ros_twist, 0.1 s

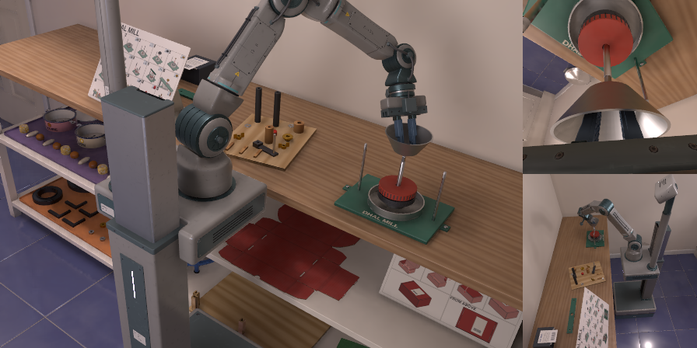R 424 -391 212, -36 -42 -83, 76 -65 0, 23. Base. Camera -876 -844 929, 69 49 -53, 60 -80 4

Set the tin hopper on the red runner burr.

twist: {linear: {x: 0.001, y: -0.001, z: -0.032}, angular: {x: 0.00, y: 0.00, z: 0.00}}
gripper: {position: 0.000}
cmd_vel: {linear: {x: 0.000, y: 0.000}, angular: {z: 0.00}}
